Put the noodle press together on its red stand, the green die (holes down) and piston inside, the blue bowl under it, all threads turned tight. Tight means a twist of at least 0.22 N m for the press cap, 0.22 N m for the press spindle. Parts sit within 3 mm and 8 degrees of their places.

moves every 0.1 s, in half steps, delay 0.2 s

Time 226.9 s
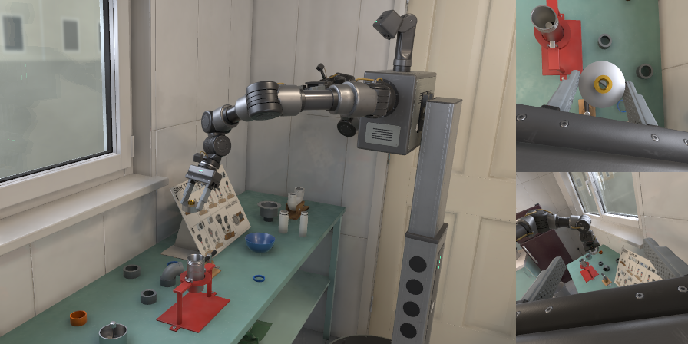C514 R543536753423507436437509577110e612579830 L453625614471584454416500554059e505534609

L552548406500470500500
L548542421500474500500
L538532440500480500500
L523520465500488500500
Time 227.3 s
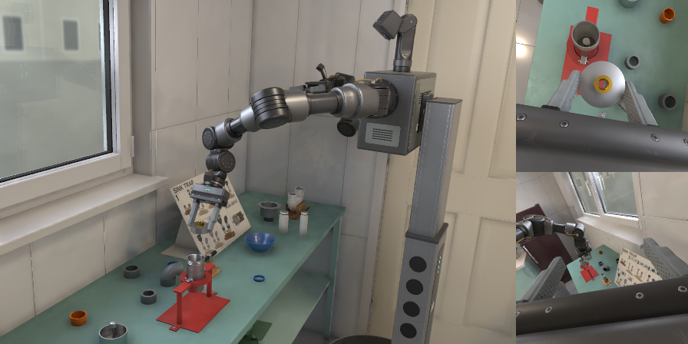C514 R543536753423507436437509577110e612579830 L463635596480584449407500537059e510538599

L510508485
hold
hold
hold
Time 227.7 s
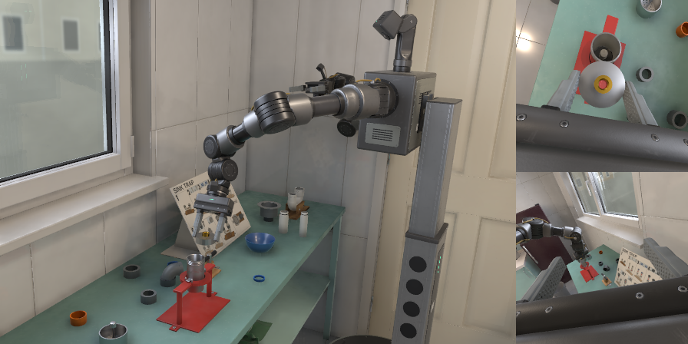C514 R543536753423507436437509577110e612579830 L465636593482584449406500533059e511540597

L495502479
L487506458
L480510437
L476512432
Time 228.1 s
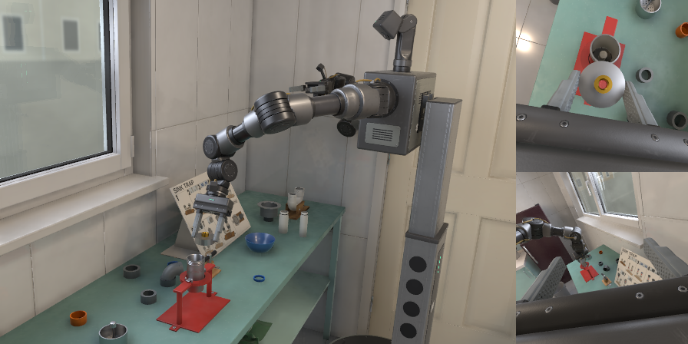C514 R543536753423507436437509577110e612579830 L464637589482584448406500533059e512540596

L479516441
L487518462
L494520485
L499518496
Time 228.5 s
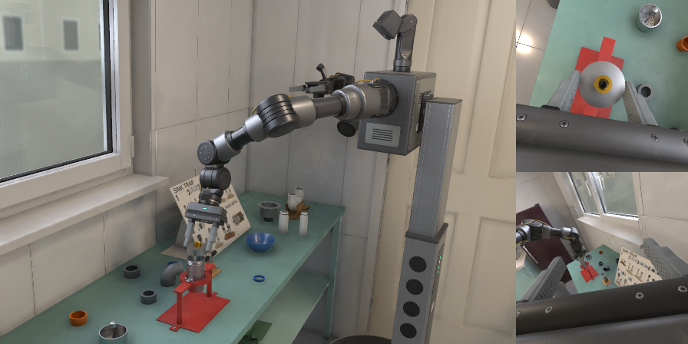C514 R543536752423507436437509577110e612579830 L460640578482584449406500533059e514542594

L500516500
L502514500
hold
hold
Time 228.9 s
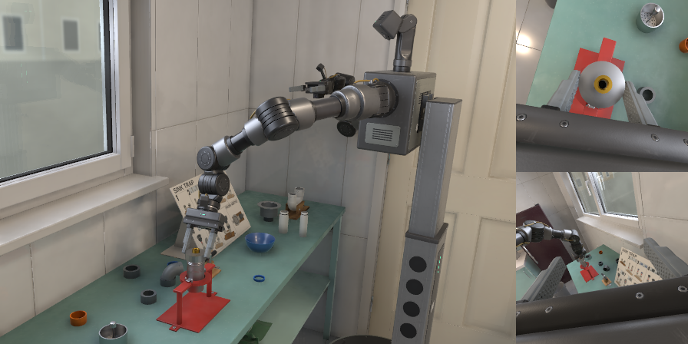C514 R543536753423507436437509577110e612579830 L459644577482584449406500533059e513544595

hold
L500500500500500500512
hold
hold
hold
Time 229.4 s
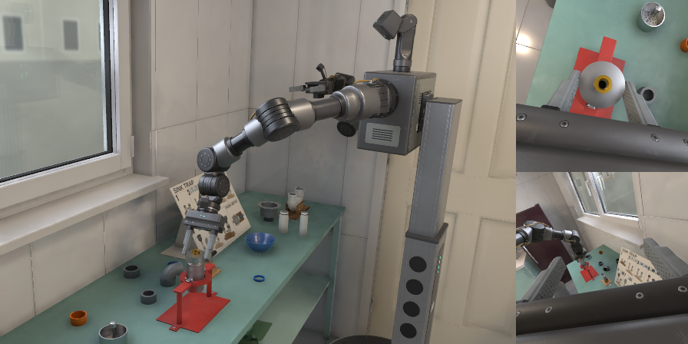C514 R543536753423507436437509577110e612579830 L459644577482584449406500533068e513544595

L500502500504500499500
L502502502510500497500
L502502502517500494500
L500502502525500491500
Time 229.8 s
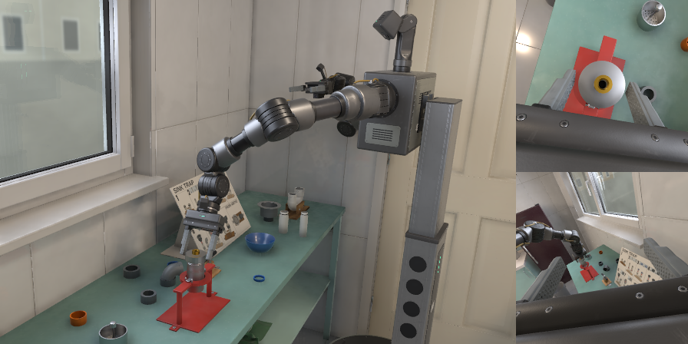C514 R543536753423507436437509577110e612579830 L459645578483586452406500533071e514544595

L500502500530500490500
L500502500534500488500
L502504502534500488500
L502502502536500486500
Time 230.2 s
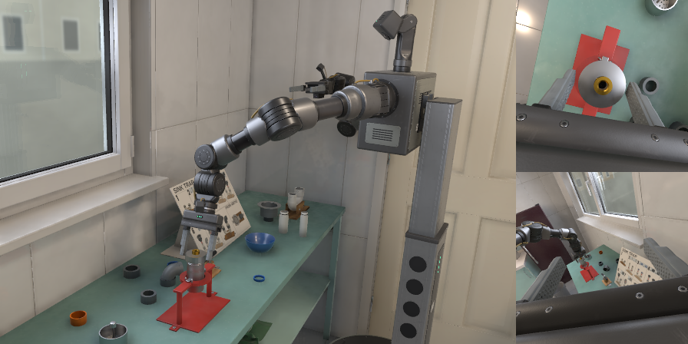C514 R543536753423507436437509577110e612579830 L459645578490595471406500533071e516543592

L501502504534500488500
L499500504532500490500
L500500502525500491500
L500500502519500492500
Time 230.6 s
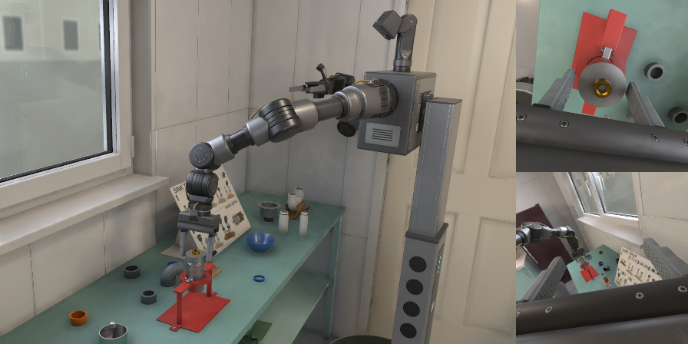C514 R543536753423507436437509577110e612579830 L460646578497600493406500533071e515545593

L500500502513500496500
hold
hold
hold
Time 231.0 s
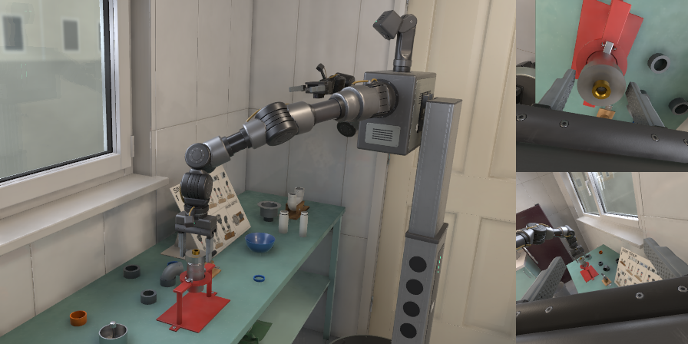C514 R542536753423507436437509577110e612579830 L459646579500600501406500533071e513548596

L500498500500500500460
L500498500500500500460
L500500500500500500460
L502500500500500500460
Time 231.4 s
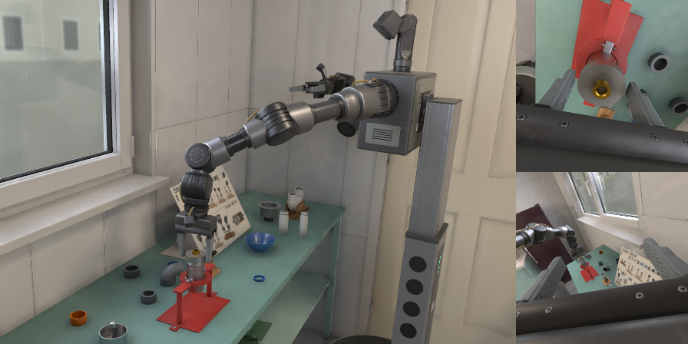C514 R543536753423507436437509577110e612579830 L459646579500600501406500533059e513548597

L500500500500500500490
L500500500500500500490
L500500500500500500490
hold
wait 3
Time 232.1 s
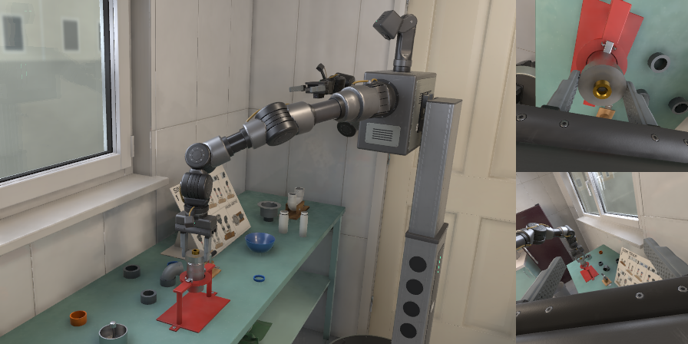C514 R543536753423507436437509577110e612579830 L459646579500600501406500533059e513548596

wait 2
L500502500498522500500
L500502500498560502500
L500504500498592502500
L500506500500606500500
L500504500500608500500
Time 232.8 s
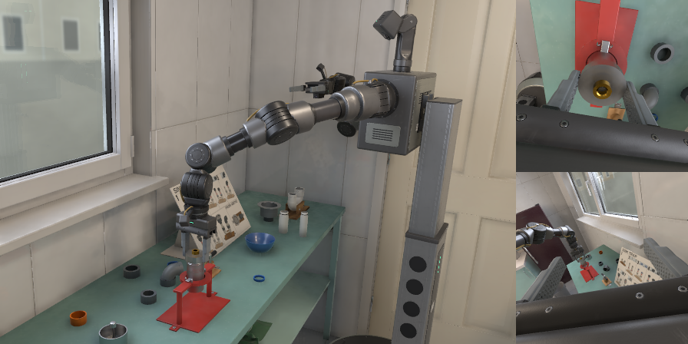C514 R543536753423507436437509577110e612579830 L460646579499600500429500570059e513546596

L500504500500608500500
L500506500500606500500
L500506500498606500500
L500504502498606500500
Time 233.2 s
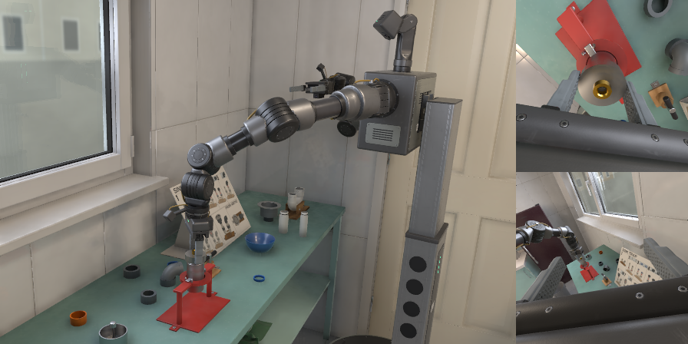C514 R543536753423507436437509577110e612579830 L460646578500600501494499600059e513544596

L500504502498608500500
L500504502500608500500
L500502502500608500500
L500502502500608500500
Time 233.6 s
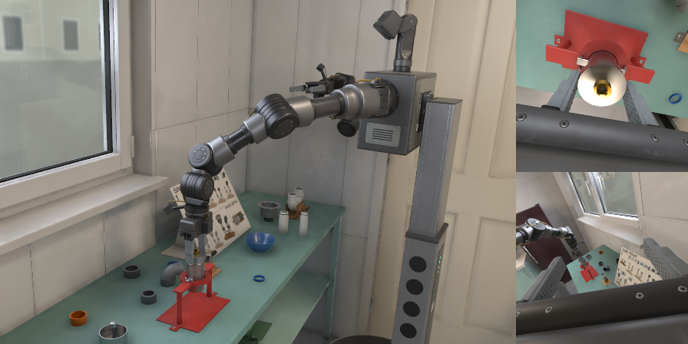C514 R543536753423507436437509577110e612579830 L460646578500600501555499584059e512542596

L500502502500610500500
L500502502500608502500
L500502502500598502500
L498502502500562502500
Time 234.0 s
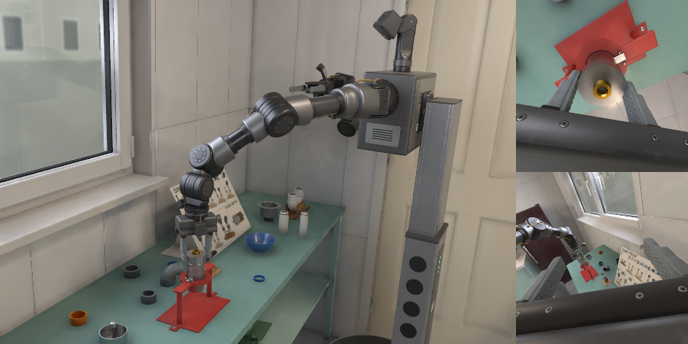C514 R543536753423507436437509577110e612579830 L460646578500600501597499525059e512541597

hold
L498502502500504500500
hold
hold
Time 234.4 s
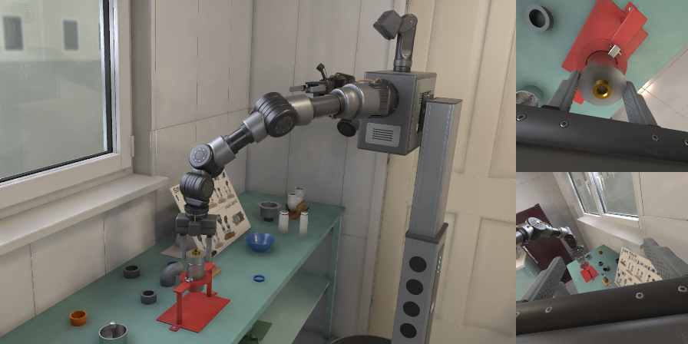C514 R543536753423507436437509577110e612579830 L460646578501600501600499497059e512541597

L500500502500498502512
hold
L498500500500492502500
L498498500500454500500e506524497
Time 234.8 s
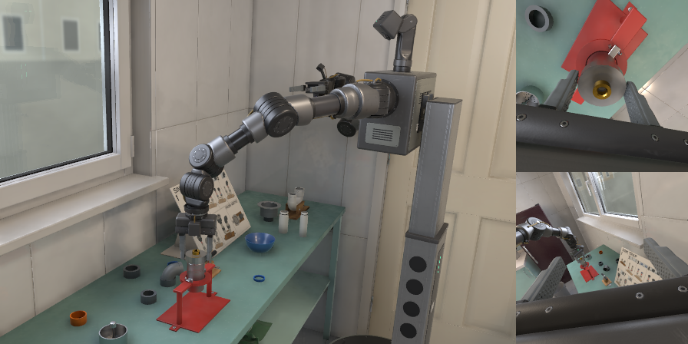C514 R543536753423507436437509577110e612579830 L460646579500600501600500498071e512541597

L500498500500410500500e507538495
L502500498500382500500
L502500498500380500500
L500500500500378500500
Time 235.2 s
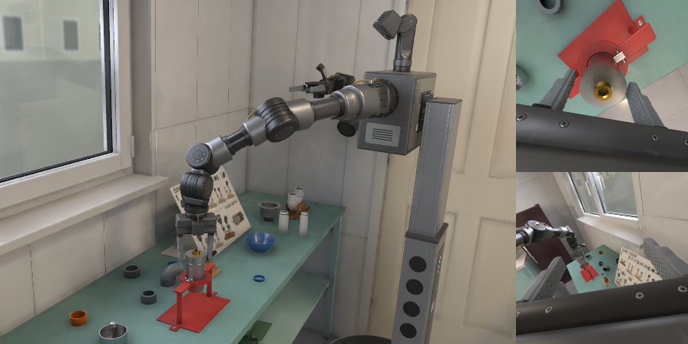C514 R543536753423507436437509577110e612579830 L459646579500600500589500546071e513546596

L502498502500380500500
L500500502500380500500
L500500500500380500500
L500500500500380500500
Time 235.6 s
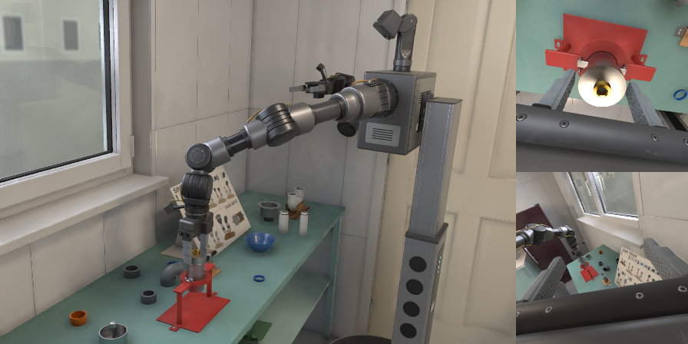C514 R543536753423507436437509577110e612579830 L459646579499600500526500597071e514549596

L500500500500378500500
L500500500500380500500
L502500500500380500500
L502498500500380500500
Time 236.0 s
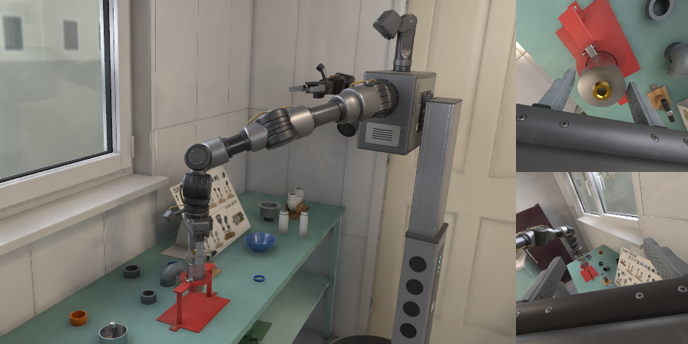C514 R543536753423507436437509577110e612579830 L459646579499600500437500578071e513552598

L500500500500378500500
L500500500500380500500e492512517
L502500502500378500500e495508509
L502498500500380500500e498502502
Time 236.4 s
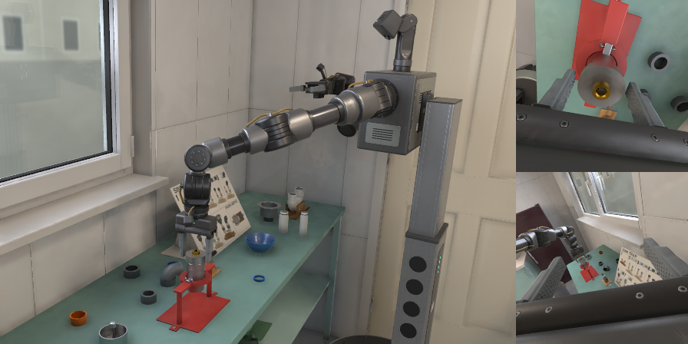C514 R543536753423507436437509577110e612579830 L459646579500600499400500506071e512555601

L502500500500380500500e495502507
L500500500500378500500e495500507
L500498502500378500500e497498506
L500498502500378500500e498498502
